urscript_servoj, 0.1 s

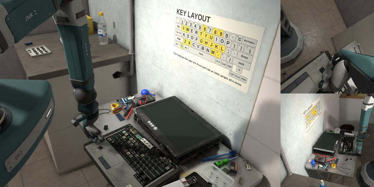R joints -75 66 111 -7 -67, 188 372 50, 51 -24 -83, -60 59 -54, 19, tips 17 25 106, 16 74 108, 7 43 74. Torso joints 753. Base. Camera 387 -313 695, -4 86 -51, 100 5 0
servoj([-1.3038, 1.1546, 1.9421, -0.1293, -1.1717])
rq_move(205)
set_thumb([0.017, 0.025, 0.106])
set_index([0.016, 0.074, 0.108])
set_middle([0.007, 0.043, 0.074])
set_torso([0.753])
set_base([0.000, 0.000, 0.0000])

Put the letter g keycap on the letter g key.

servoj([-1.3005, 1.1471, 1.9452, -0.1230, -1.1749])
rq_move(209)
set_index([0.017, 0.070, 0.108])
set_middle([0.007, 0.043, 0.073])
set_base([0.000, 0.000, 0.0002])
